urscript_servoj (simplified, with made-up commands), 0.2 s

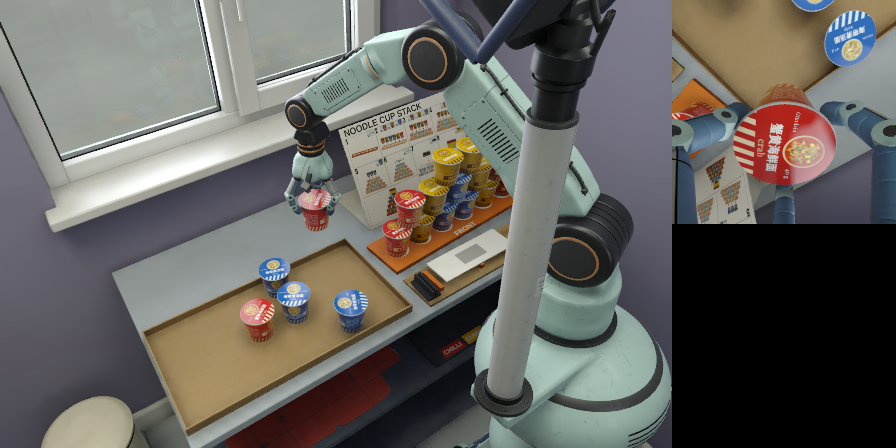R joints -19 39 86 -2 51 -1, 544 186 239, 1 0 -100, 94 35 1, 68, tips 0 -42 146, 37 21 146, -37 22 146. Torso joints 322. Base. Camera -333 659 1014, 65 -39 -65, -55 -84 -4
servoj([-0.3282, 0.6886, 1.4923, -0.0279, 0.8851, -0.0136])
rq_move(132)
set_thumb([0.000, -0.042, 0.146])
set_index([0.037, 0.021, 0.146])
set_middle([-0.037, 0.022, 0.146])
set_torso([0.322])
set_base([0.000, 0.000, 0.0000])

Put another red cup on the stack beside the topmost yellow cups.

servoj([-0.2292, 0.6122, 1.5717, -0.0246, 0.8800, -0.0301])
rq_move(159)
set_thumb([0.000, -0.032, 0.145])
set_index([0.024, 0.014, 0.144])
set_middle([-0.024, 0.015, 0.144])
